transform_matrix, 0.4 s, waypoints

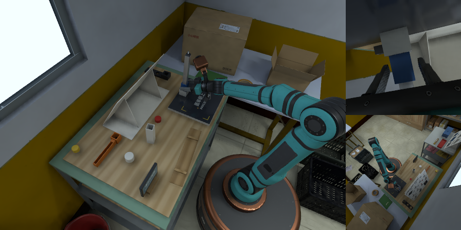R 606 -260 100, 93 -2 -37, 2 100 0, 62. Base. Camera 297 618 959, 25 -58 -78, -90 -43 4
matrix: -0.369 0.021 0.929 0.606 0.010 1.000 -0.019 -0.260 -0.929 0.002 -0.369 0.100; gripper: 0.062
base: 0.000 0.000 0.000

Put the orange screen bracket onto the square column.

matrix: -0.373 0.015 0.928 0.570 0.011 1.000 -0.012 -0.255 -0.928 0.005 -0.373 0.110
base: 0.001 0.001 0.000
